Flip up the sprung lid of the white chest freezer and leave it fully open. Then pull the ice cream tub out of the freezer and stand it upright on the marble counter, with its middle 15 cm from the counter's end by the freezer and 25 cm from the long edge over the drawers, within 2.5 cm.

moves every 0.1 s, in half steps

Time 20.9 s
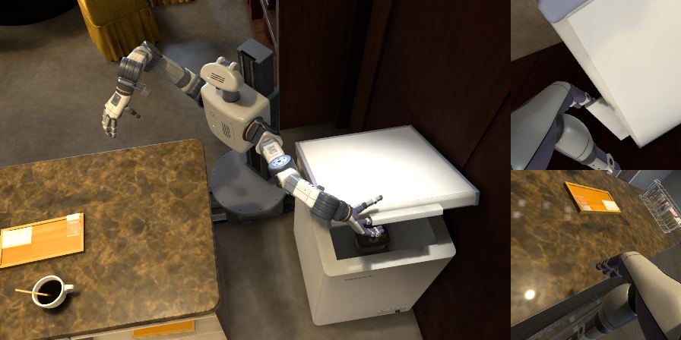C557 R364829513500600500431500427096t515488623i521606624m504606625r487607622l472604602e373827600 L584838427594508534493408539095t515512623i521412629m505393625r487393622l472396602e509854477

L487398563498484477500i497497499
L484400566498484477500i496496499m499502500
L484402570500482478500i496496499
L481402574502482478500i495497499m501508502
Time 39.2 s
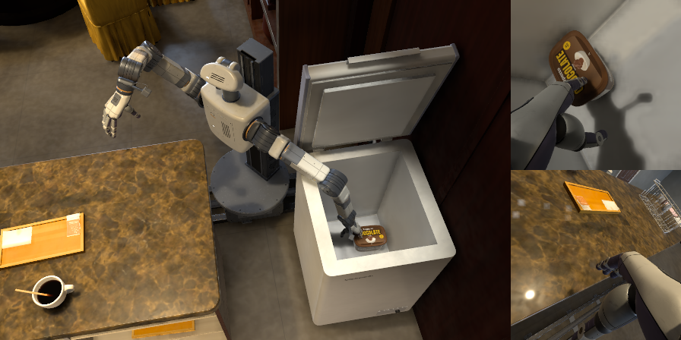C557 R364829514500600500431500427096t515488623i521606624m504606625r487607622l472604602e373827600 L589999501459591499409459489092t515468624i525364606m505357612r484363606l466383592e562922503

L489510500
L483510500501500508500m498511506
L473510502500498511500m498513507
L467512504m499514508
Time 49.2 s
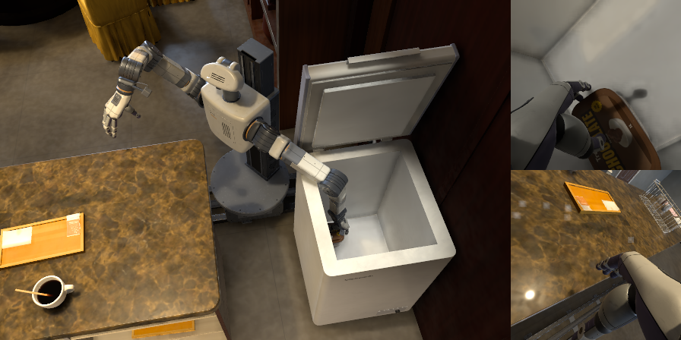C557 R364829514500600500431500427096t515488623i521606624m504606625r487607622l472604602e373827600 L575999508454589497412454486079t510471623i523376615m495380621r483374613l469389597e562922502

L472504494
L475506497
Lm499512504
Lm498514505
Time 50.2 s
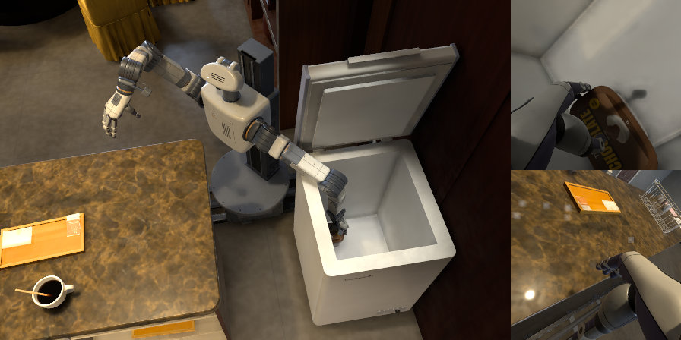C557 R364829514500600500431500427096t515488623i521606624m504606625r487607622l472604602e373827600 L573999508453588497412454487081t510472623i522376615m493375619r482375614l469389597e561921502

L483514496502498510500i502505503
Li502503502m497515505
L480512497i503500500m497515504
Li502497498
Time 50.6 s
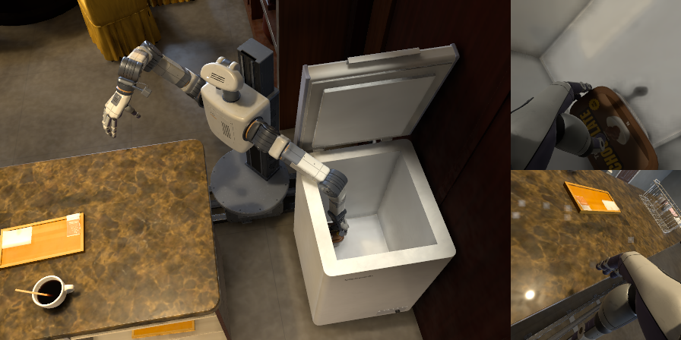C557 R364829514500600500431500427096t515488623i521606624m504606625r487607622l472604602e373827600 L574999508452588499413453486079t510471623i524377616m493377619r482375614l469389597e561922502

Li501493495m497515504
Li499492494
Li498496497
Li498503502
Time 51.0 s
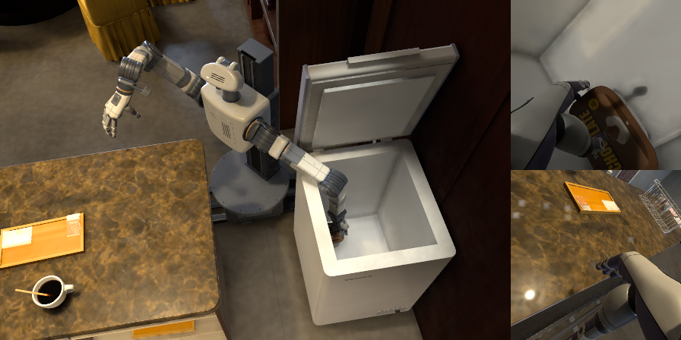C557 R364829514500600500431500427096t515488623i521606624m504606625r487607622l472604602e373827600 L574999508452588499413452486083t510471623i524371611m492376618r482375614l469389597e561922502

L480506497i499505503
L480500497498498505500
L480490497499498503500
L480480497499496498500i501496497
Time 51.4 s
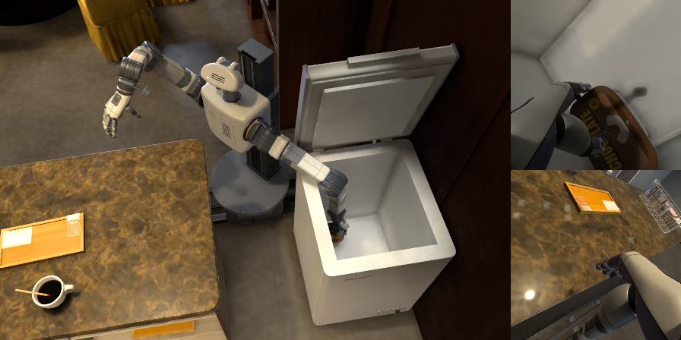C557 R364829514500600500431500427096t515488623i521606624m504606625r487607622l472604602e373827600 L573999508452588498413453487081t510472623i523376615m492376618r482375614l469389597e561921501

L481472494499496496500i502492494e495472481
L479470495499498498500i503492494
L479468495500498500500i502494495
L477468491503498501500i499503502
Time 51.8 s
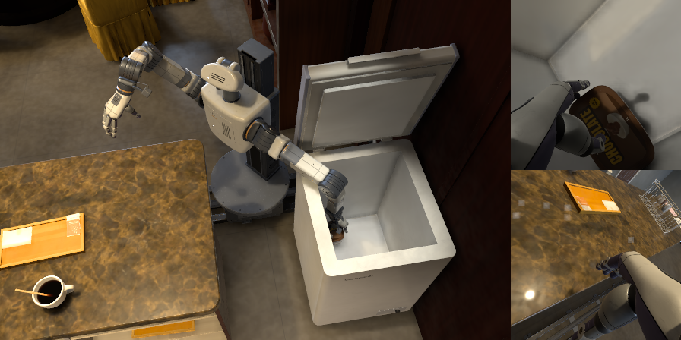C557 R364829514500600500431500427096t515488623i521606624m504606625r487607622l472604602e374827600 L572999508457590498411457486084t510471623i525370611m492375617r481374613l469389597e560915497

L477470491506496504500i498505504
L478472487510496509500
L477474485517494517500i499502501
L478476483521492522500m498517505
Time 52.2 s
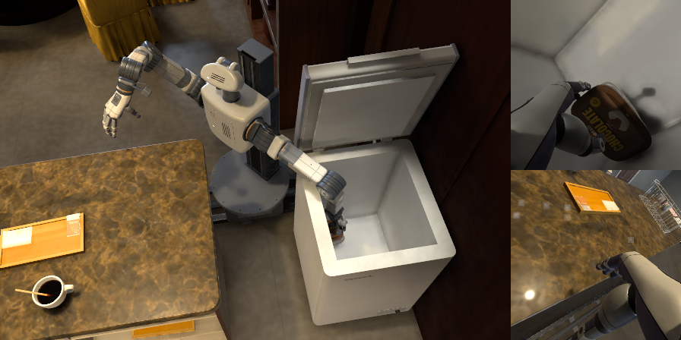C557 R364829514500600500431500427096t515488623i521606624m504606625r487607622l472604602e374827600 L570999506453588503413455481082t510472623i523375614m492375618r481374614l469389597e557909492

L478478481520492524500i500503501
L474478482516494526500i500504502
L466480483510494526500i500504503m497516505
L462482484505496526500i500505504m497516504
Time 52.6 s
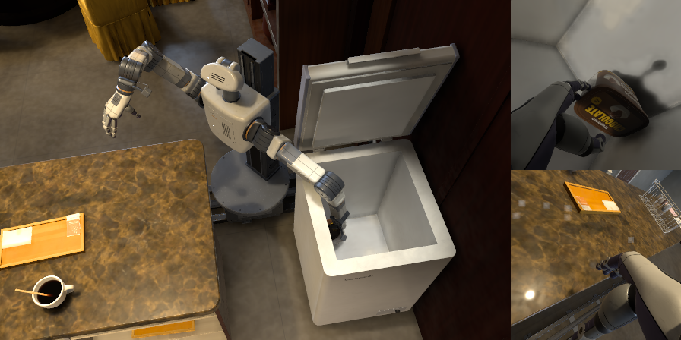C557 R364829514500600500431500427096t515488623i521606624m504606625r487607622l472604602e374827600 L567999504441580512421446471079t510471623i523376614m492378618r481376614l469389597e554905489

L459486488503496525500i501507505
L459488488499496526500i501503502
L459490488498494524500i501498499
L463490488497494520500i500492495
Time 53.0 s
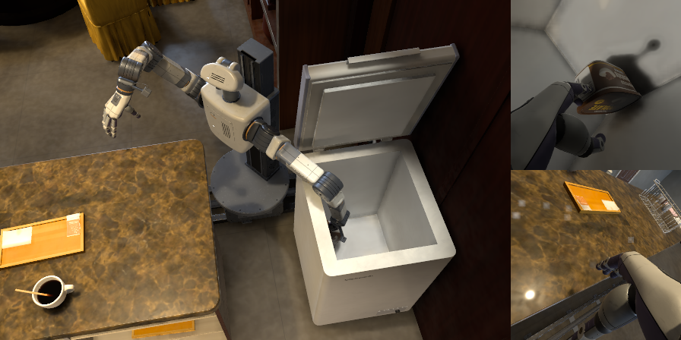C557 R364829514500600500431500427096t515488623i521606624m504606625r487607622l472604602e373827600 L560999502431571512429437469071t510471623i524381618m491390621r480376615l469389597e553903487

L469488491497494516500i500494496
L474484493501492513500i499498499
L486476492505488507500
L499468492507486502500
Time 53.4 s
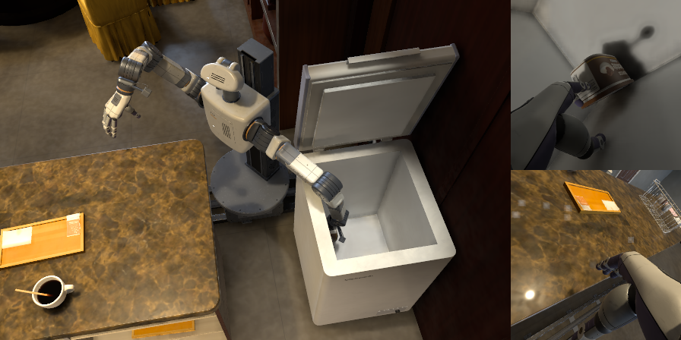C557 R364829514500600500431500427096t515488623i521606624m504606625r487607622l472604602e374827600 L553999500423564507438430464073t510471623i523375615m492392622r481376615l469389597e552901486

L512468493509484495500e485476489
L520472497509480490500e488476492
L525484499508474486500
L529496502508470482500
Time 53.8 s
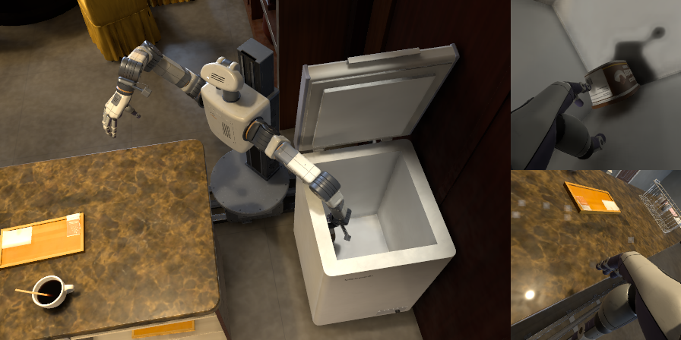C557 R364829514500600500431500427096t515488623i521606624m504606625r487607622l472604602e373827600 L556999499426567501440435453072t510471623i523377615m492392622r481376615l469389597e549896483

L527504505508466482500
L523506504506466483500
L519508506506466483500
L517508506507464485500
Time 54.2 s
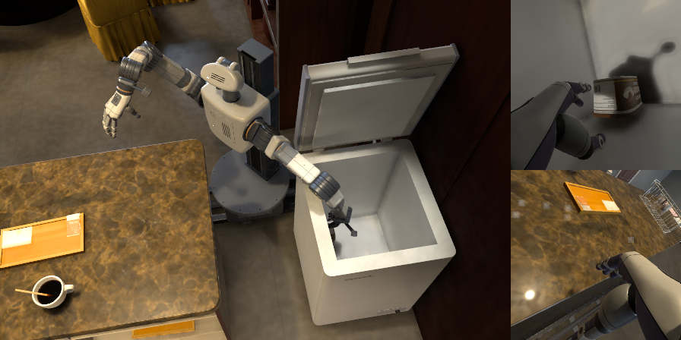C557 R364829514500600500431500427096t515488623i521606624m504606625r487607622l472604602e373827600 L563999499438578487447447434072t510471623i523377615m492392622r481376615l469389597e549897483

L514508508507464485500
L512508508505464485500
L508508510506464487500
L507510512507462489500
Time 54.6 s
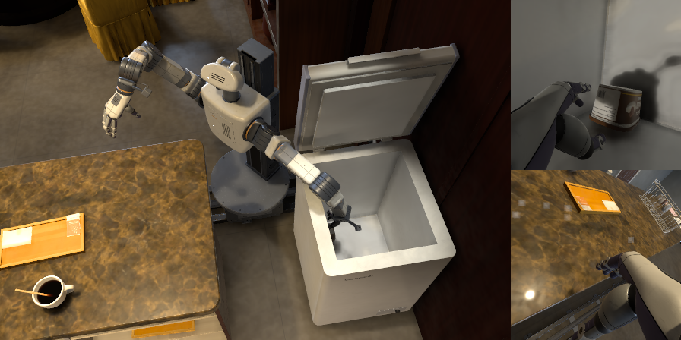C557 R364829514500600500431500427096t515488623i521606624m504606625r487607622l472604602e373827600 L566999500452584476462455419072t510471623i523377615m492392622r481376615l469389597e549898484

L503510514505462490500
L501510515505462490500
L500510517505464492500
L497512520506464493500
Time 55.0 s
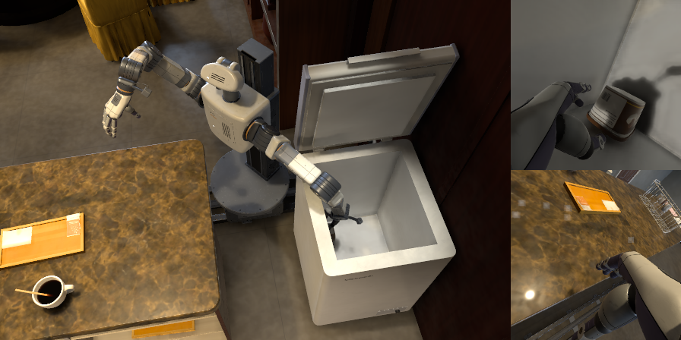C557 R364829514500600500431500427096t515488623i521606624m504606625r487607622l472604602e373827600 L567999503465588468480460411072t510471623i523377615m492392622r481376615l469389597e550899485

L493512522506464493500
L492510518506466493500
L492508514505474496500
L495506510501482497500
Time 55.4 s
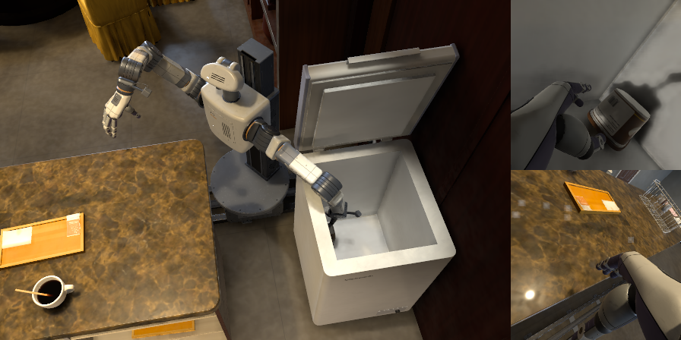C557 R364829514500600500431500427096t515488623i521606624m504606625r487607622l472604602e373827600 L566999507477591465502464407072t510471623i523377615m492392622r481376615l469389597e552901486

hold
hold
hold
Lt500502500r503499499
Lt500516503i500496497m499497498l500499500
